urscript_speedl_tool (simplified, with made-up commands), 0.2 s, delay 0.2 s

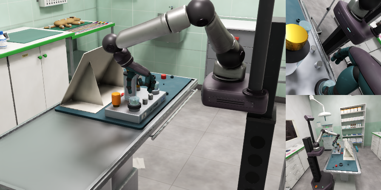R -10 503 1307, 0 100 0, 97 0 26, 67, tips 15 6 124, 24 88 126, 7 88 125, -10 40 66, -22 39 60. Base. Camera 635, 0 37 93, 100 0 0

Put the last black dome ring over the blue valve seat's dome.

speedl(in_tool([0.157, 0.178, -0.001, -0.01, 0.00, -0.75]), a=5)
rq_move(78)
set_thumb([0.000, 0.000, 0.000])
set_index([0.000, 0.000, 0.000])
set_middle([0.000, 0.000, 0.000])
set_ring([0.000, 0.000, 0.000])
set_little([0.000, 0.000, 0.000])
set_base([0.000, 0.000, 0.00])
